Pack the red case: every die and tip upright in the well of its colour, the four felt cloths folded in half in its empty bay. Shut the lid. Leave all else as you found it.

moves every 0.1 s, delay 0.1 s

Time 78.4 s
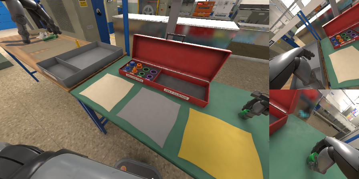C545 R635594304500600500574500567028t517525623i525568624m506570625r487541558e618526200 L415527346499600500475499403096t517513622i529394623m506393625r482393621e378540265 E514546

R497460503t502520494i499491497m500488496r500501499
R492453507t502521494
R484458514500496500500r500501499
R473473524500491500500r500501499
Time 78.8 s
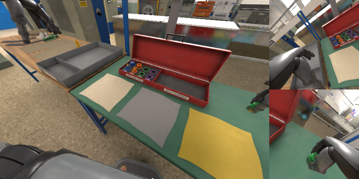C545 R632577307500600501573500569027t517525623i525567624m506570625r487542557e618525201 L415527346499600500475499403096t517513622i529394623m506393625r482393621e378540265 E514546

R464487532500488500500 L499500500
R460494535500487500500
R459496536500488500500
R459497535500488500500e509509542
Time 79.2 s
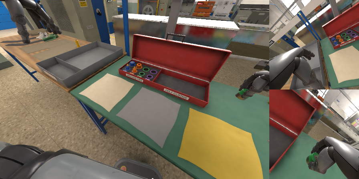C545 R618574319500600500561500579027t517525623i525567624m506570625r486543556e623529215 L415527346499600500475499403096t517513622i529394623m506393625r482393621e378540265 E514546

R459497535500488500500e505505542
R459497535501488500500e502506543 L500500500
R459497535501488500500e499507544
R459498534500489500500
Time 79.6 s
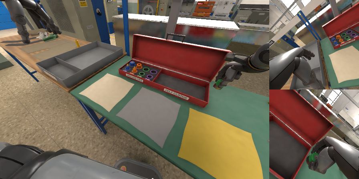C545 R598573337500600500544500590027t517525623i525567624m506570625r486543556e625532234 L415527346499600500475499403096t517513622i529394623m506393625r482393621e378540265 E514546

R459497534500489500500
R458498534501488500500
R458498534501489500500
R458499533501490500500
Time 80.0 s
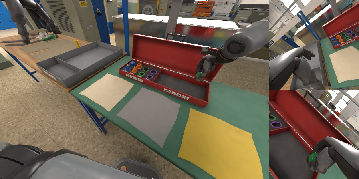C545 R583572350500600500530500595027t517525623i525567624m506570625r486543556e620535253 L415527346499600500475499403096t517513622i529394623m506393625r482393621e378540265 E514546

R457499533501491500500
R457500533501492500500
R457499533501492500500
R457500533501492500500
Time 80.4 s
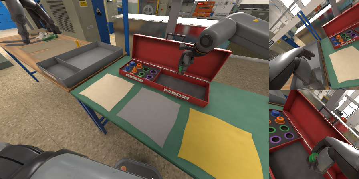C545 R565573365500600500517500598027t517525623i525567624m506570625r486543556e610537271 L415527346499600500475499403096t517513622i529394623m506393625r482393621e378540265 E514546

R457500532501492500500
R457500532501492500500
R457500532501492500500
R457501532501492501500
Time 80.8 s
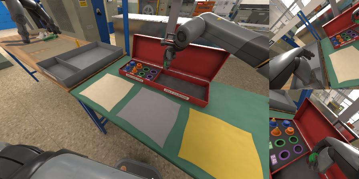C545 R546573379500600500505500600027t517525623i525567624m506570625r486543556e595538285 L415527346499600500475499403096t517513622i529394623m506393625r482393621e378540265 E514546

R457501532501492501500
R458503531501491500500
R464510527501492500500m500487495
R475521519
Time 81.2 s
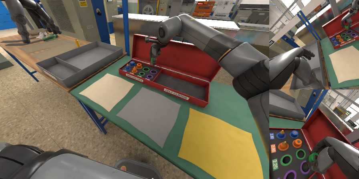C545 R528575393500600499493501600027t517525623i525567624m506570625r486543556e575540295 L415527346499600500475499403096t517513622i529394623m506393625r482393621e378540265 E514546

R487524511
R497521504
R501514501
R501508500
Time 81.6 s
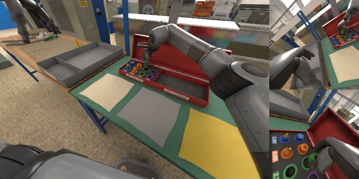C545 R523585397500600500491500600027t517525623i525567624m506570625r486543556e571545297 L415527346499600500475499403096t517513622i529394623m506393625r482393621e378540265 E514546

hold
R500500499
hold
hold
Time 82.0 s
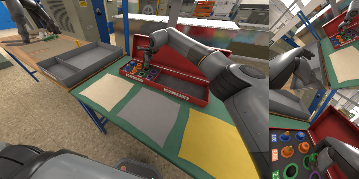C545 R523586397500600500491500600027t517525623i525567624m506570625r486543556e571545297 L415527346499600500475499403096t517513622i529394623m506393625r482393621e378540265 E514546

R500498500
R499498500
hold
R500499499
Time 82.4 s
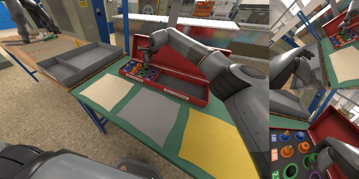C545 R523586397500600500491500600027t517525623i525567624m506570625r486543556e571545297 L415527346499600500475499403096t517513622i529394623m506393625r482393621e378540265 E514546

R500501498
R500502498
R501503499
R501504500
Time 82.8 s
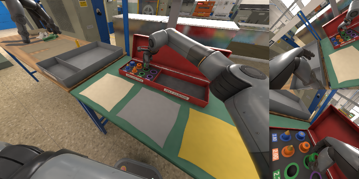C545 R523587397500600500491500600027t517525623i525567624m506570625r486543556e572545297 L415527346499600500475499403096t517513622i529394623m506393625r482393621e378540265 E514546

R500504500
R500504499
R500504499
R500503499
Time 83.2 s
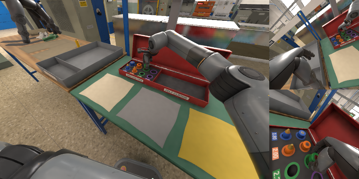C545 R523590397500600500491500600027t517525623i525567624m506570625r486543556e572547297 L415527346499600500475499403096t517513622i529394623m506393625r482393621e378540265 E514546

R500503500
R500503500
R500504500
R500502499
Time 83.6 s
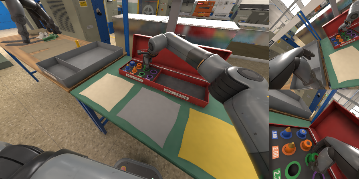C545 R523592397500600500491500600027t517525623i525567624m506570625r486543556e572547297 L415527346499600500475499403096t517513622i529394623m506393625r482393621e378540265 E514546

R500501499
hold
hold
hold
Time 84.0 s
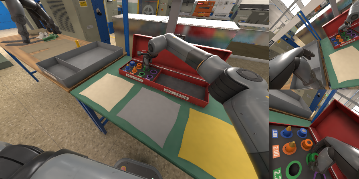C545 R523592397500600500491500600027t517525623i525567624m506570625r486543556e572548297 L415527346499600500475499403096t517513622i529394623m506393625r482393621e378540265 E514546

R500500500t501511498i500496499m500493498
R500499500t500501500i500499500m500499500
Rt500499500i500501500m500501500
Rt500499500i500502500m500502500
Rt500499500i500503500m500502500
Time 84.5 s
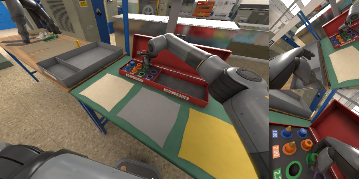C545 R523592397500600500491500600032t517522624i526569624m506572625r486543556e572548297 L415527346499600500475499403096t517513622i529394623m506393625r482393621e378540265 E514546

Rt500498500i500503500m500503500
Rt500493500i501507501m500506500r500499504
Rr500499505
Ri501505500r500500506
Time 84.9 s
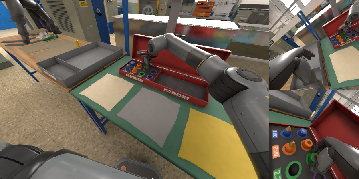C545 R523592397500600500491500600043t517517624i526575625m506577625r487542559e572548297 L415527346499600500475499403096t517513622i529394623m506393625r482393621e378540265 E514546

Ri500503500r500499506
Rr500499505
hold
Rr500499502
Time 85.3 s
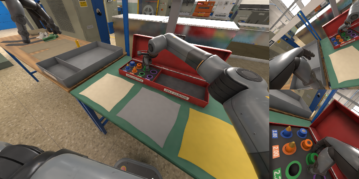C545 R523592397500600500491500600047t517515624i526578625m506578625r487541566e572548297 L415527346499600500475499403096t517513622i529394623m506393625r482393621e378540265 E514546

Rt500501500
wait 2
R500494500t500495500i501505500m500505500
R500487499t500494500i501506500m500506500
R501476499
R503469498
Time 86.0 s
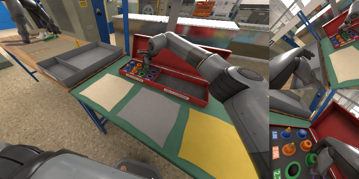C545 R523589396500600500491500600055t517511624i527582625m506583625r487540567e572545297 L415527346499600500475499403096t517513622i529394623m506393625r482393621e378540265 E514546

R511466493500502500500
R521468485500505500500
R534479476500509500500
R542492469500512500500
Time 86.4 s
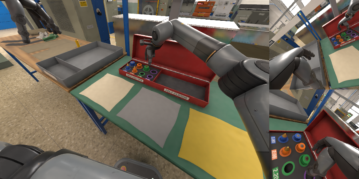C545 R529575392499600501496499600057t517510624i527584625m506584625r487540567e582539293 L415527346499600500475499403096t517513622i529394623m506393625r482393621e378540265 E514546

R547499467499513500500
R546499466499513500500
R546499467499513500500
R546499467499513500500
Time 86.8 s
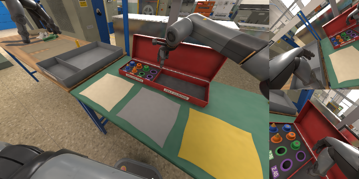C545 R551574376499600501517499598057t517510624i527584625m506584625r487540567e600536281 L415527346499600499475499403096t517513622i529394623m506393625r482393621e378540265 E514546

R545499467499513500500 L500500499
R545499467499513500500
R546499467499513500500
R547499468499513500500
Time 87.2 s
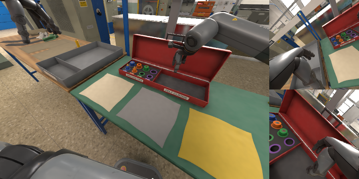C545 R567573364499600501533499594057t517510624i527584625m506584625r487540567e613534266 L415527346499600500475499403096t517513622i529394623m506393625r482393621e378540265 E514546

R548500469499512500500
R549500470499512500500
R549500472499512500500
R549499473499512500500
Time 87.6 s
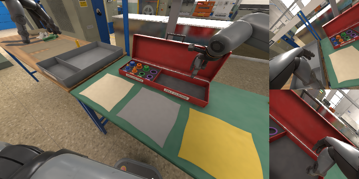C545 R588573350499600501550499587057t517510624i527584625m506584625r487540567e621533249 L415527346499600500475499403096t517513622i529394623m506393625r482393621e378540265 E514546

R550500475499511500500
R550500476499511500500
R551500477499511500500
R551500478499511499500
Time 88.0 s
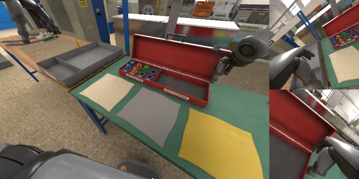C545 R612573338499600500565500576057t517510624i527584625m506584625r487540567e625532235 L415527346499600500475499403096t517513622i529394623m506393625r482393621e378540265 E514546

R552501479500510499500
R552501481500510500500
R553501482500510500500
R553501482500510500500
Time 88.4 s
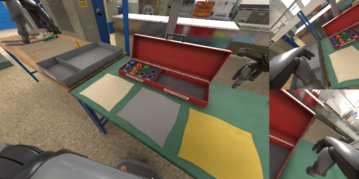C545 R634573330499600500576500565057t517510624i527584625m506584625r487540567e625531225 L415527346499600500475499403096t517513622i529394623m506393625r482393621e378540265 E514546

R553501482500510500500
R553501483500510500500
R553501483500510499500
R553502482499509499500
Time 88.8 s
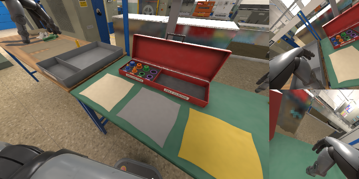C545 R657574322499600501585500553057t517510624i527584625m506584625r487540567e625531220 L415527346499600500475499403096t517513622i529394623m506393625r482393621e378540265 E514546

R553502482500509500500
R553501482500510500500
R553501482500510499500
R552501483500510499500e501501509
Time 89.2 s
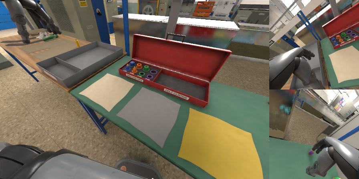C545 R677574315499600500591501542057t517510624i527584625m506584625r487540567e625533221 L415527346499600500475500403096t517513622i529394623m506393625r482393621e378540265 E514546

R552501483500510499500
R552501484500510499500
R551507486500510499500
R549511489500509499500
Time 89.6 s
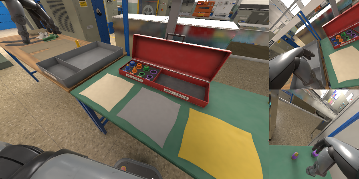C545 R702576306499600500596501527057t517510624i527584625m506584625r487540567e626535228 L415527346499600500475500403096t517513622i529394623m506393625r482393621e378540265 E514546

R541517495500506500500
R532521500
R521520503
R512516504
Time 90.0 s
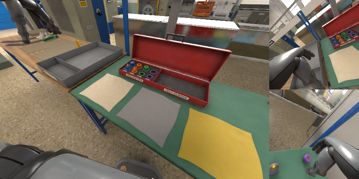C545 R715583304498600500598502521057t517510624i527584625m506584625r487540567e625542242 L415527346499600500475499403096t517513622i529394623m506393625r482393621e378540265 E514546

R506510503
R503505502
R501502501500500499500
hold
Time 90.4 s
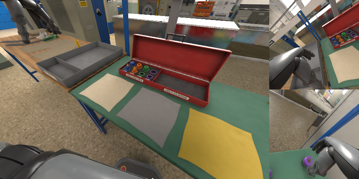C545 R718586305499600500598501522057t517510624i527584625m506584625r487540567e625544246 L415527346499600500475499403096t517513622i529394623m506393625r482393621e378540265 E514546

hold
hold
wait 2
R500499501
hold
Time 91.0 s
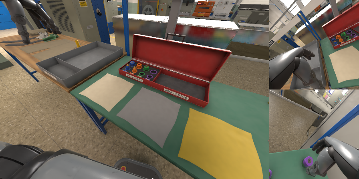C545 R718586306500600500598500522057t517510624i527584625m506584625r487540567e625544246 L415527346499600500475499403096t517513622i529394623m506393625r482393621e378540265 E514546

hold
hold
R500503500
R500507500
R500511501
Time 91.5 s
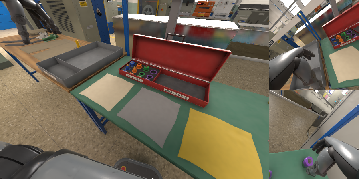C545 R718587306500600500598500521057t517510624i527584625m506584625r487540567e625544246 L415527346499600500475499403096t517513622i529394623m506393625r482393621e378540265 E514546

R500515501
R499518500
R499518500
R500514500
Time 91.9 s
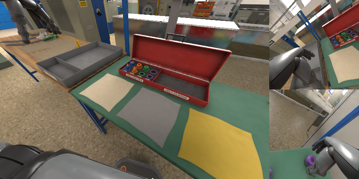C545 R718594306500600500598500522057t517510624i527584625m506584625r487540567e625547245 L415527346499600500475499403096t517513622i529394623m506393625r482393621e378540265 E514546

R500510500
R500506500
R500503500
hold
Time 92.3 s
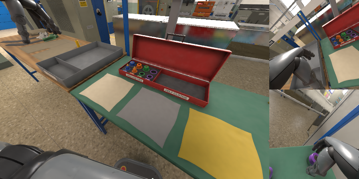C545 R718598306500600500598500522057t517510624i527584625m506584625r487540567e625548245 L415527346499600500475499403096t517513622i529394623m506393625r482393621e378540265 E514546

hold
hold
Rt500507500i500495500m500494500
Rt500513500i499489500m500489500
Rt500513500i499489500m500488500
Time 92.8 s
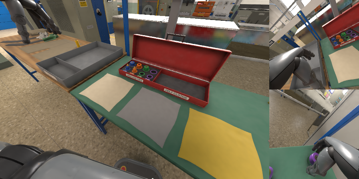C545 R718598306500600500598500522047t517515624i526579625m506579625r487540567e625548245 L415527346499600500475499403096t517513622i529394623m506393625r482393621e378540265 E514546

Rt500511500i499488500m500487500
Rt500499500i500498500m500499500
Rt501505499i500497499m500497499r500500499
Rt501514496i500494498m500493497r500500497
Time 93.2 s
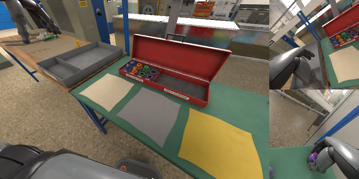C545 R718598306500600500598500522033t517522624i526571625m506572625r487540566e625548245 L415527346499600500475499403096t517513622i529394623m506393625r482393621e378540265 E514546

Rt502522494i499490497m500489496
Rm500489496r500500497
Rt501514497i500494499m500490497r500500497
Rr500500497
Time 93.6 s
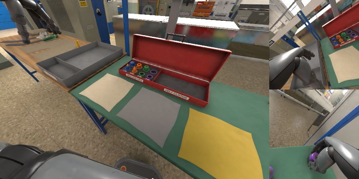C545 R718598306500600500598500522027t517525623i525567624m506571624r487540562e625548245 L415527346499600500475499403096t517513622i529394623m506393625r482393621e378540265 E514546

Rr500500497
Rr500500497
R500496500
R500490500
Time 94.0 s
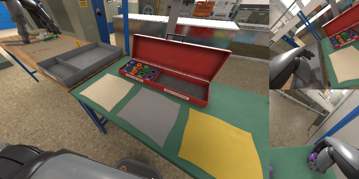C545 R718597306500600500598500522028t517525623i525567624m506571625r487540559e625548245 L415527346499600500475499403096t517513622i529394623m506393625r482393621e378540265 E514546

R499481499t501515496m500490497r500501498
R496470498
R488461495t501518495i499493498m500489496r500501499
R478455491t501520494i499492498m500488496r500502499
